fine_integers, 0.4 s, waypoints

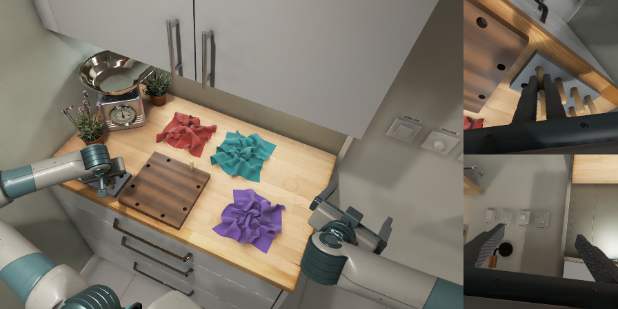R 518 -223 401, 85 -24 -47, 27 96 0, 128. L 465 522 60, 24 25 -94, -71 70 0, 13. Base. Camera 19 -74 1092, 57 20 -79, 41 -91 6
51760,-22276,40107,2789,20485,-1677,12800,46497,52191,5983,-10841,25974,1965,1251,0,0,0

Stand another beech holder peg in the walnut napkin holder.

51737,-22263,40123,2803,20485,-1654,12800,47354,50506,10542,-10770,26019,1834,0,0,2,1
